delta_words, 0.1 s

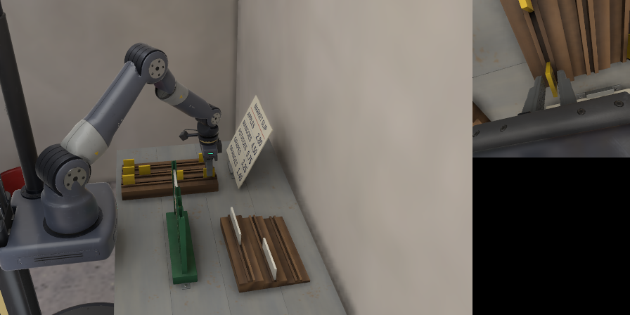R -77 1063 1513, 1 100 0, -18 0 98, 22. Base. Camera 1135, 1 55 83, 100 -2 0

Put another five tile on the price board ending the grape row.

R right 0 close 22 B500500500
